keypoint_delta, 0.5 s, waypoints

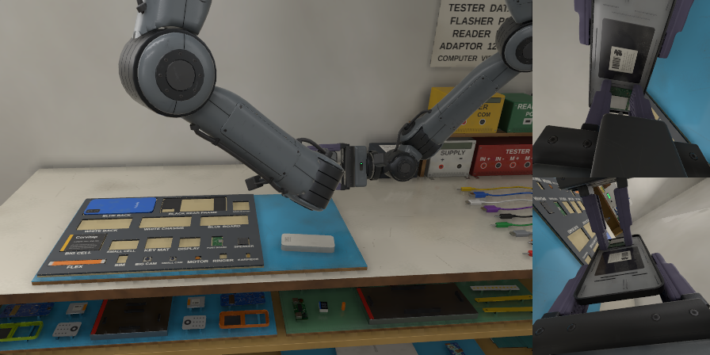R 114 374 907, -100 0 -10, -4 -94 34, 77. L 54 370 875, -9 34 94, 2 94 -34, 28. Base. Camera 499, 1 40 91, 100 -1 0

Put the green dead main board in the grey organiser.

R500500500499486504500513494 L500500499500490504500510497
